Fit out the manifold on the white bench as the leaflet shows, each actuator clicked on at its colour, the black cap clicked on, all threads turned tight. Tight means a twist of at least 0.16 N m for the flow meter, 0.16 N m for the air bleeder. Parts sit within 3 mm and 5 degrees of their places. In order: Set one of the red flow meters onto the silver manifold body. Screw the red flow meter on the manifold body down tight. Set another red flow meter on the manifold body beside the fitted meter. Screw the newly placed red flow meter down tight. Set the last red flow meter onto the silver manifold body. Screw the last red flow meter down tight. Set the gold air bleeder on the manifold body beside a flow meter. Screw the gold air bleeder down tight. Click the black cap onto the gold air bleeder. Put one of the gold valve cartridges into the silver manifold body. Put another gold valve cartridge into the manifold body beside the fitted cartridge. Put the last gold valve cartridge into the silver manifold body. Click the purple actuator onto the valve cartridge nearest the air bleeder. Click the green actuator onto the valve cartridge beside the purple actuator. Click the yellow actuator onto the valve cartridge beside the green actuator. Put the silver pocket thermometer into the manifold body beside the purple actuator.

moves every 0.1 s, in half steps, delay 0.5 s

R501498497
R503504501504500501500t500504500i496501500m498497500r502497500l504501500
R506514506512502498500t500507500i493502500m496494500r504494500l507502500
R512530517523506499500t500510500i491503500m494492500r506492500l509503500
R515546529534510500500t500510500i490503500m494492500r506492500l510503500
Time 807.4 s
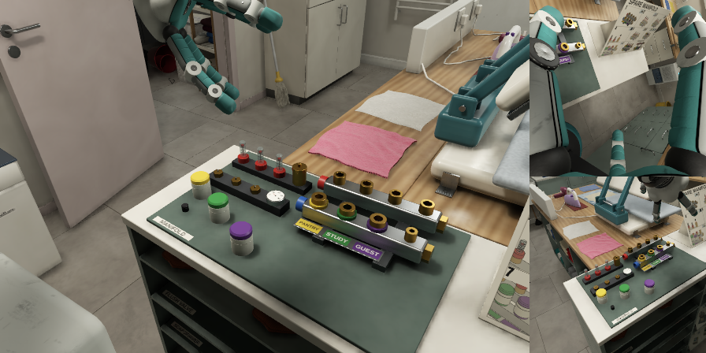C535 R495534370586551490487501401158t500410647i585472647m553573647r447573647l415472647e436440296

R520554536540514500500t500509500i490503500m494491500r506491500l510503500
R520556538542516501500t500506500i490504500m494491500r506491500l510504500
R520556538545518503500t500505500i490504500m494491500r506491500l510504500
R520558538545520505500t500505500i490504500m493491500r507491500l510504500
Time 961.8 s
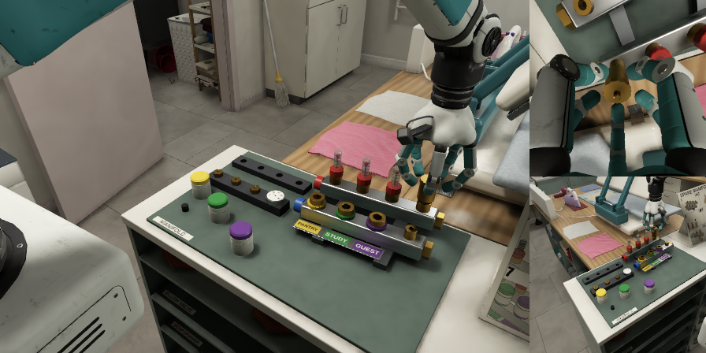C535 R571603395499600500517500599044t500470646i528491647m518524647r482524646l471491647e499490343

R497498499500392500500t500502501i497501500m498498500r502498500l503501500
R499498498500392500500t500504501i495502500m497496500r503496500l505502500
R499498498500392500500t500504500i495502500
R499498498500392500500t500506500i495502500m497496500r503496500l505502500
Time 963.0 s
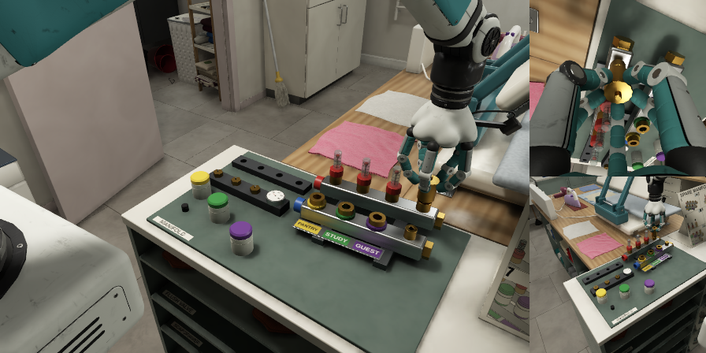C535 R571604395500600499406499466028t500478646i521493646m513518646r487517646l479493646e499490343

R497498499500608500500t500515492i477508486m487482487r513482487l522506487
R497496499500610500500t500517491i475508484m485480485r514479485l524507485
R497496499500610500500t500518489i473509482m484479483r515478483l525508483
R497496499500608500500t500518490i474509483r515478484
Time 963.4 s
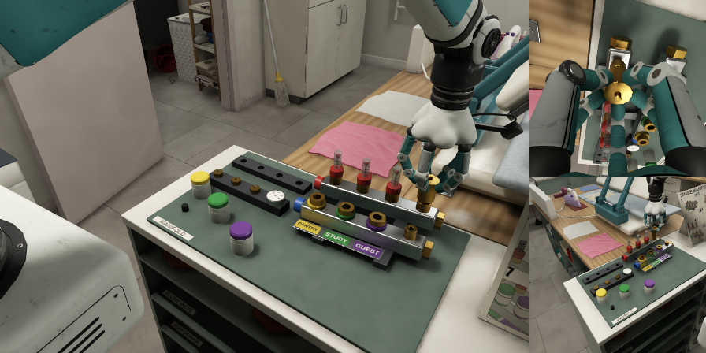C535 R571604395500600500400500497028t500478645i521493646m513518645r487518645l479494645e499490343

R497496499500608500500m484479484
R499496498500608500500
R497496499500608500500
R497496499500608500500
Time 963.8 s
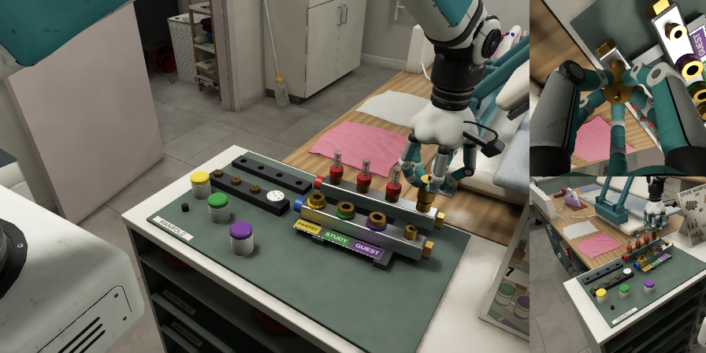C535 R571604395500600500429500570027t500479645i520493645m513517645r488517645l480493645e499490343

R497496499500608500500
R497496499500608500500
R497496499500608500500m485480484r514479484l524508484
R497496499500610500500
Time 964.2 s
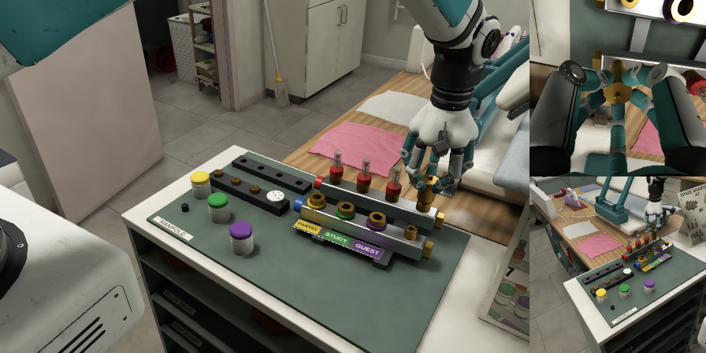C535 R571604395500600500500500600027t500479645i520493645m513517645r488517645l480493645e499490343

R497496499500610500500
R497496499500608500500
R499496498500608500500
R499496498500608500500
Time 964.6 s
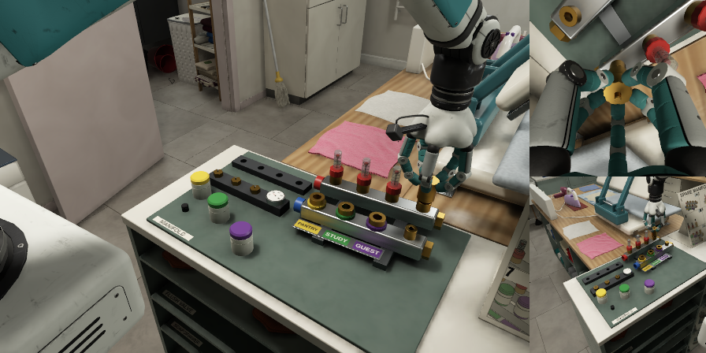C535 R571604395500600500572500570027t500479645i520493645m512517645r488517645l480493645e499490343

R497496499499608498500
R497496499499608498500
R498496501502608499500
R497496499502608499500
